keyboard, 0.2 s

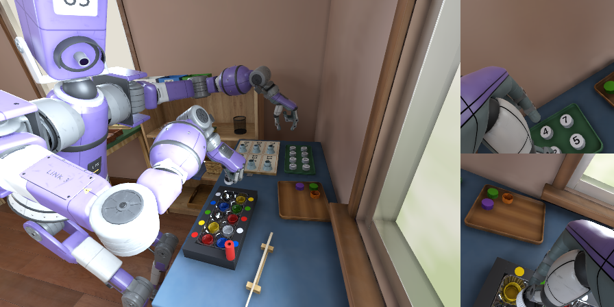R -19 370 535, -4 97 22, 91 13 -40, 0, tips 14 39 124, 16 52 126, 6 44 66, -10 41 59. L 201 308 782, -1 100 -5, -97 0 25, 22, tips 15 -21 124, 15 -73 125, 6 -43 74, -10 -40 66. Base. Camera 492, -4 46 89, 100 8 0

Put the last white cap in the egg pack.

R> a4 f10 w8 k8 q4 l2 L> d2 f1 w4 i1
